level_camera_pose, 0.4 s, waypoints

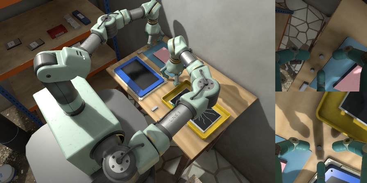R 136 810 644, 0 100 0, -79 0 -62, 48, tips 0 -32 133, 28 16 133, -28 16 133. L 39 810 961, -1 100 0, 99 1 15, 48, tips 0 32 132, 28 -16 132, -27 -16 132. Base. Camera 1644, -6 82 58, 100 8 0
R534703411500600500421500438048t500500500i500500500m500500500 L510703490499600500599501515048t500500500i500500500m500500500 B500500500

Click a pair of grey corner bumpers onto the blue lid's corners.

R534703411500600500421500438031t500511500i490494500m510494500 L510703490500600500599500515030t500489500i490506500m510506500
